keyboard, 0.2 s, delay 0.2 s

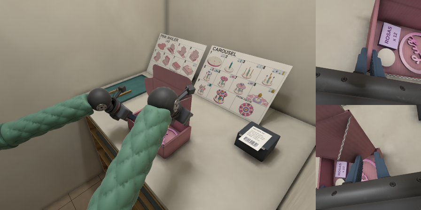R 81 432 523, 36 73 59, 75 15 -64, 26. L -132 526 641, 48 77 43, 66 0 -75, 9. Base. Camera 589, -2 58 81, 100 3 0

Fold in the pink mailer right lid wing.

R> d8 f1 w12 k1 e2 l2 L> x8
